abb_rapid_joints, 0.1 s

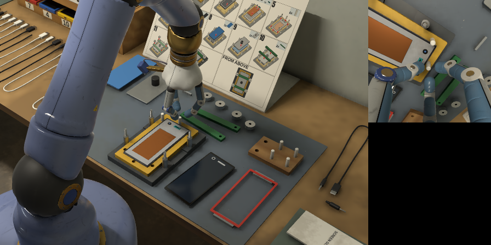R joints 0 28 12 106 -5 47 13, 497 78 63, -1 3 -100, 100 1 -1, 20, tips 0 -18 146, 15 9 147, -16 9 146. Torso joints 474. Base. Camera -268 -530 865, 60 47 -65, 63 -78 2
MoveAbsJ [0.2,28.0,11.6,106.3,-4.9,46.7,12.8], vmax, fine, tool0;
g_MoveTo 19.8;
Set_thumb [0.0,-17.7,146.4];
Set_index [15.3,9.2,146.7];
Set_middle [-15.7,9.1,146.4];
Set_torso [474.0];
Set_base [0.0,0.0,0.0];

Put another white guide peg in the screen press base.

MoveAbsJ [0.2,27.6,11.6,106.1,-4.8,47.5,12.7], vmax, fine, tool0;
g_MoveTo 19.9;
Set_thumb [0.0,-18.0,146.0];
Set_index [15.0,9.4,147.0];
Set_middle [-15.9,9.2,146.0];
Set_base [0.2,-0.1,0.0];
